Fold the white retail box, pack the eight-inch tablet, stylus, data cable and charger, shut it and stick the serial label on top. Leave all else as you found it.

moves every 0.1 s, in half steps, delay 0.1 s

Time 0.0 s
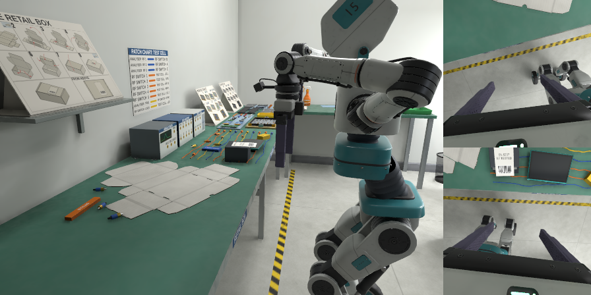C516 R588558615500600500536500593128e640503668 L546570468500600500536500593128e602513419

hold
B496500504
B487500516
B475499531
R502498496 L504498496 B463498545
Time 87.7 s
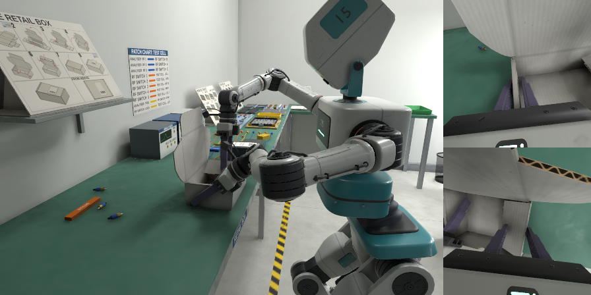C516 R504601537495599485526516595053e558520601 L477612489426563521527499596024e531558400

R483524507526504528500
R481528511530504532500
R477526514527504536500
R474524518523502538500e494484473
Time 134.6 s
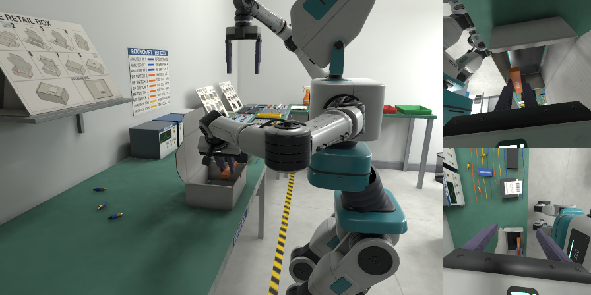C516 R522513575500600500591500459108e581479608 L506591506517573566403500526023e532541396

L500542500
L500556500
L498562500
L498558500
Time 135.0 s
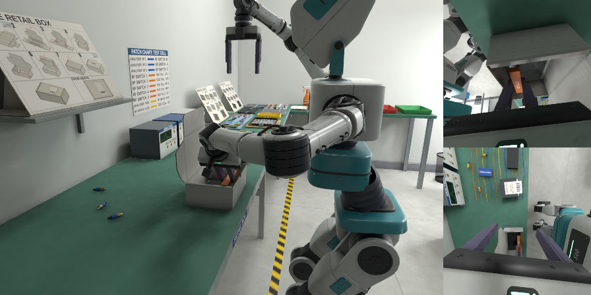C516 R522513575500600500591500459108e581479608 L506602506518573566403500526023e532544397

L500546498
L500530500
L500518500
L500508500
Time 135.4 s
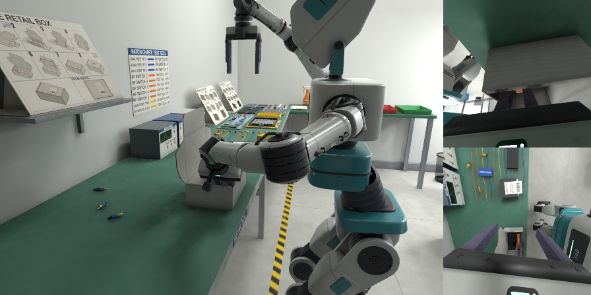C516 R522513575500600500591500459108e581479608 L506610506518573566403500526023e531547397

hold
hold
R500500500500500500464 L500500498498500500510
hold
L500502500500500500500
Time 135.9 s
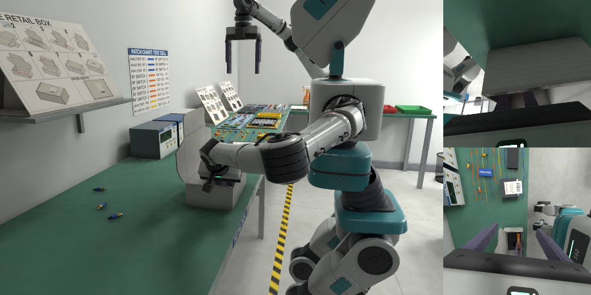C516 R522513575500600500591500459108e581479608 L506611506517573566403500526023e531547397

hold
hold
hold
R495514512500506500500 L500486500
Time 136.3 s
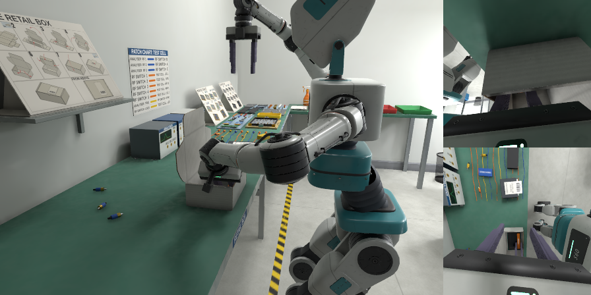C516 R522513575500600500591500459072e581479608 L506611506517573566403500526033e531547397

R487538533500518502500 L500458500
R480558555500528504500 L498432500
R477570566502536506500 L496420496
R474574570502538506500 L485426481
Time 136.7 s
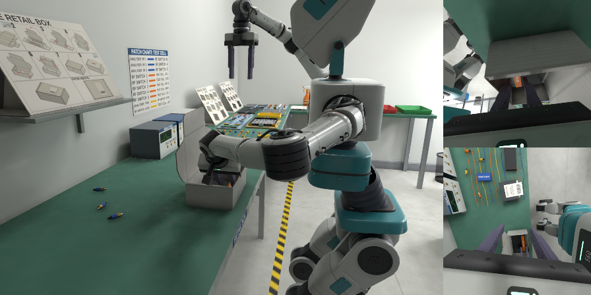C516 R520520581498600500585501448072e582482613 L506603506517573566403500526033e532545397

R474576570500538506500e515528541 L469444457e515478485
R474576570500538506500e515528537 L453466436e519482483
R474576570500538506500e511528533 L444484421
R472576572500538506500 L439494415
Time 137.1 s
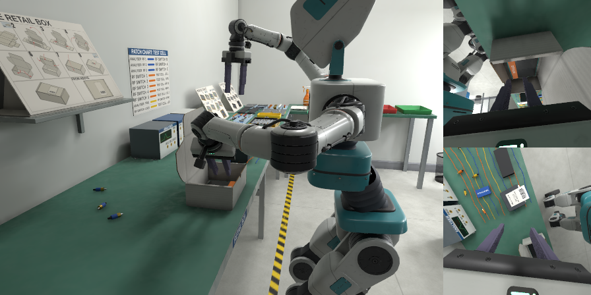C516 R513539599494600502564505423072e586490624 L498590495517573566403500526033e536540393

R472576572500538506500 L437500415
R474576572500538506500 L439502415
R474576570499538508500 L437502413
R474576570499538508500 L437504413
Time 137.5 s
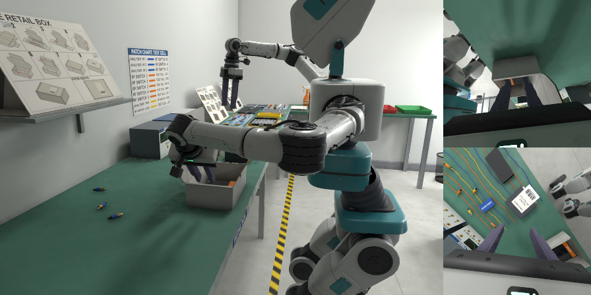C516 R507556614491600503539506408072e586498630 L485589476518573566403500526033e538541392

R474576570499536508500e496546528 L439506413
R472576572497536508500 L442510421
R472578572497538508500 L451512436
R474576572497538508500e489548517 L467512457
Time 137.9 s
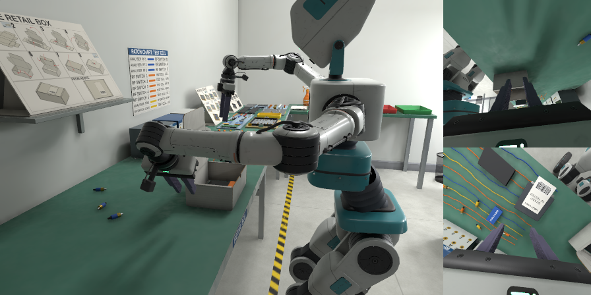C516 R502571628487599504515506401072e585505634 L474590459518572567403500526033e535541394

R474576570497538508500e489550515 L484508479
R474576570495538508500 L494502494
R474576570495536508500
R477566562497532508500
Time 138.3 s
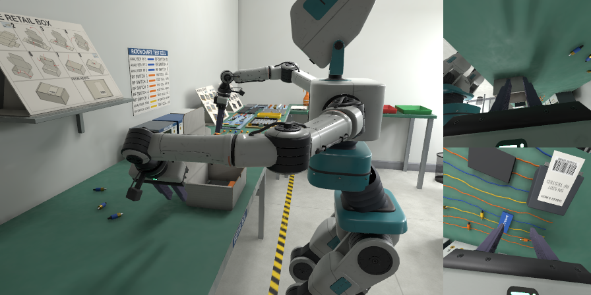C516 R495590645483598505482502402072e581518637 L470592453518573566403500526033e532542396

R480552549500526506500
R486530529500516504500
R493512511
hold
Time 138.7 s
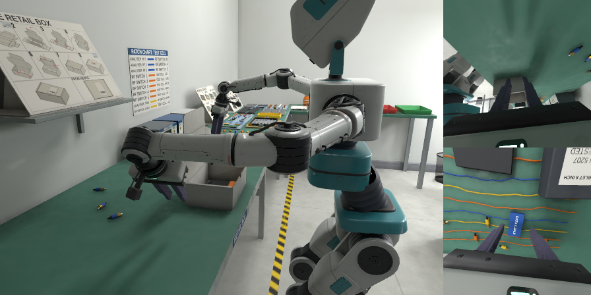C516 R492599654481598507467500406072e578522637 L469592453518573566403500526033e532542396

R500498500502500502500
hold
hold
R494518504
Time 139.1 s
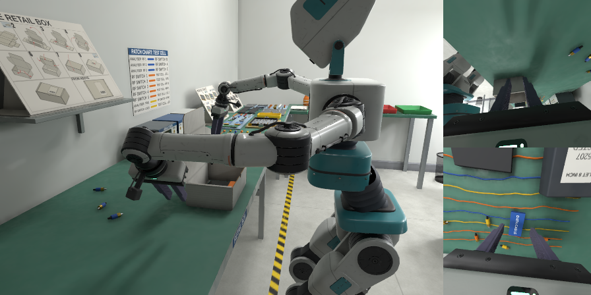C516 R491599654480598507466500406072e578522637 L470592453517573566403500526033e532542396

R487538507
R483548507
R484546505
R488542505
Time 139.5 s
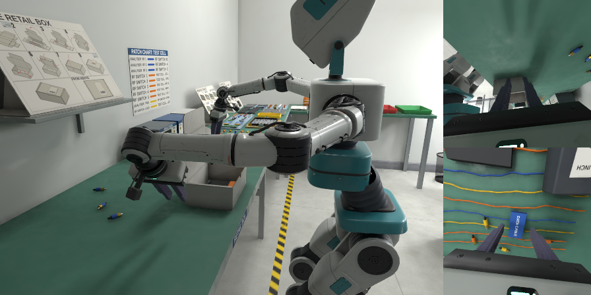C516 R489606655480598507466500406072e575526636 L469592453517573566403500526033e532542396

R492536503
R494528504500500500500
R496520502
R498510500
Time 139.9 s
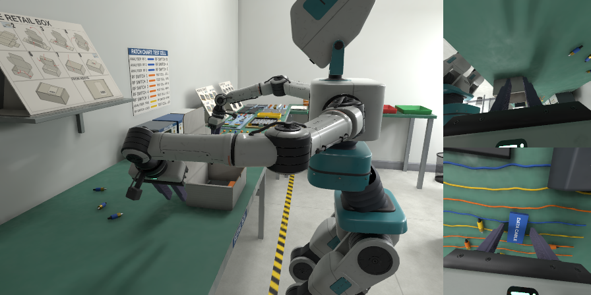C516 R487614656481598507466500406072e571530634 L470592453517573566403500526033e532542396

hold
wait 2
R500500500500500500466
hold
hold
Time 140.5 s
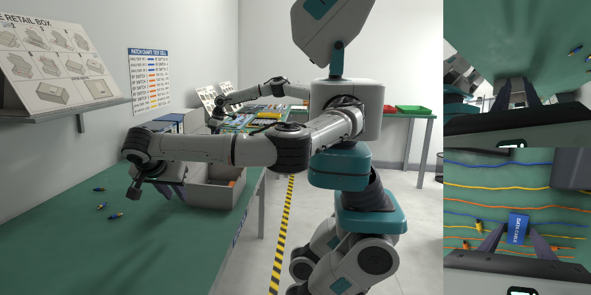C516 R487615656480598507466500406072e571531634 L470592453518573566403500526033e532542396

hold
hold
hold
R500498500
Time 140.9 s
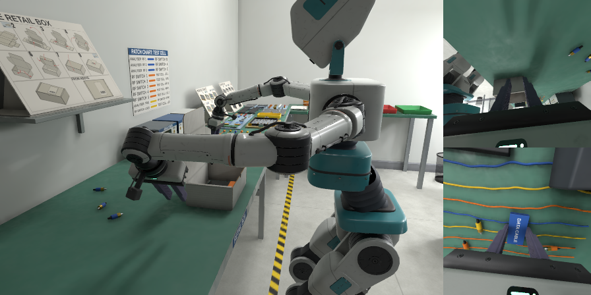C516 R487615656480598507466500406047e571531634 L470592453518573566403500526033e532542396

R504482498
R506462494500498500500
R509444487500492500500 L500500500
R510432475500486498500
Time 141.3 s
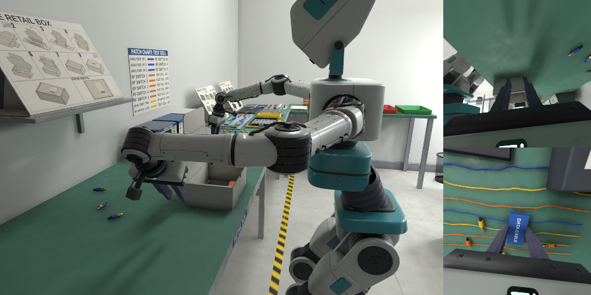C516 R488610655480598507468500405046e573529635 L470592453518573566403500526033e532542396

R511422461500480498500e520456504
R512420449500474496500e520454500
R515436433500472496500e520460500
R516458421500472496500e520472502
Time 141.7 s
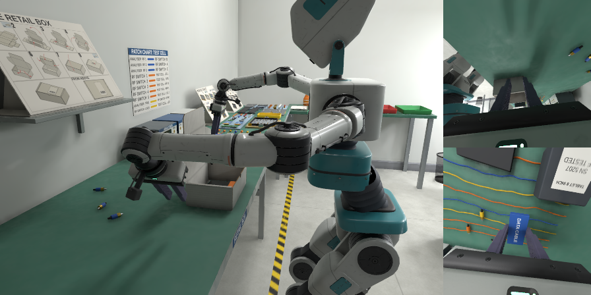C516 R491592644481598504486501401046e579518636 L469592453518573566403500526033e532542396

R519480411500472498500e518482503
R522492401500470498500
R522500397500470498500
R520500397500472498500
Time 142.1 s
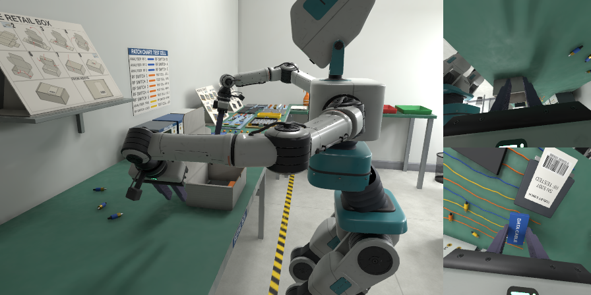C516 R495589626481598502506503400046e582515637 L469592453518573566403500526033e532542396

R520500397498472498500
R522500397498470498500
R522500397500470500500e487484487
R520500397500470500500e481482482
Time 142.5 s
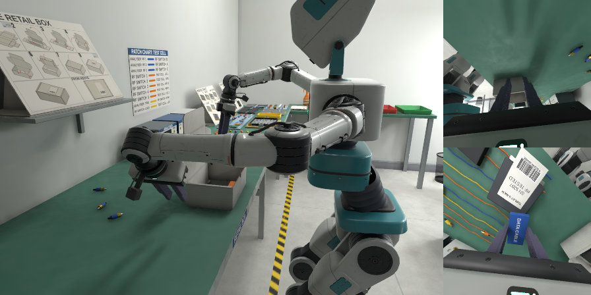C516 R501590601482598498530503405046e580512635 L469592453518573566403500526033e532542396

R520500397500472500500e478484480
R522500397498472500500e474488478
R522498397498470500500e470488476
R522498399500470500500e466488471
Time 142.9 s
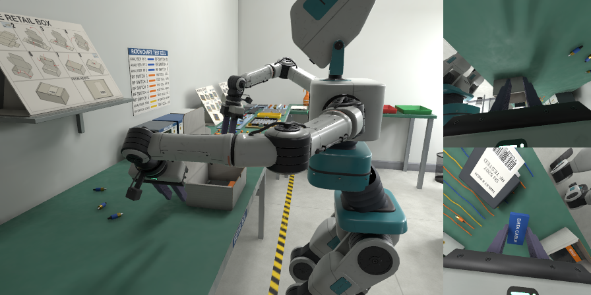C516 R505590581482598495547504412046e576509631 L469592453518573566403500526033e532542396

R522500399500472500500e463488465
R520502397500472500500e461488461
R520500397498470500500e459490457
R516500399498470502500
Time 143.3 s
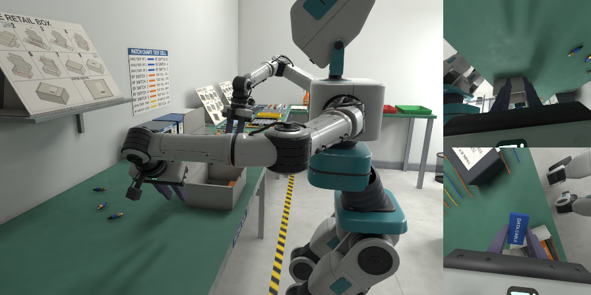C516 R511590559484598492566504425046e568506623 L469592453518573566403500526033e532542396

R502500402500472502500
R486500405500472502500
R467500407498470502500
R453500408498470504500
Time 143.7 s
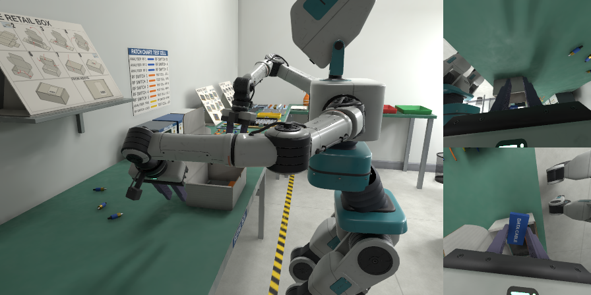C516 R510590537485598488581505441046e558505611 L469592453518573566403500526033e532542396

R447500409500472504500
R447500411500472504500e458518420
R447502413498472506500
R449506416498474506500
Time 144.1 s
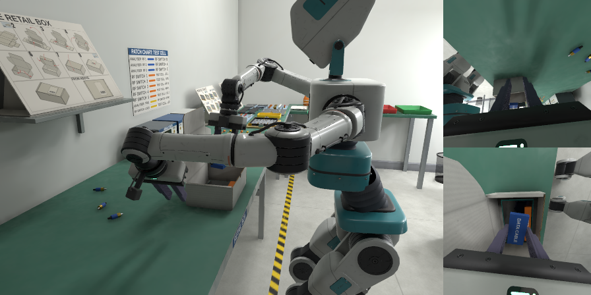C516 R500590517487598485592506460046e547510594 L469592453517573566403500526033e532542396

R459508433500478506500
R470508451500484504500
R482504476
R493502493498498502500
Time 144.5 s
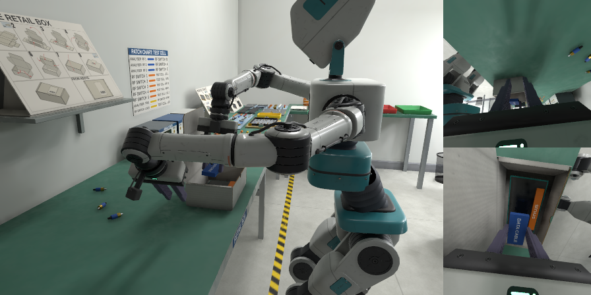C516 R492591504487598483596508474046e542516579 L469592453517573566403500526033e532542396

hold
hold
R500504502
R500512502
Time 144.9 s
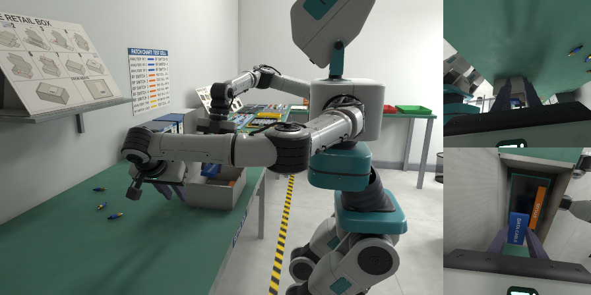C516 R492592504486597482596509474046e542516578 L469592453518573566403500526033e532542396

R500528500
R500542500
R500556500
R500562500
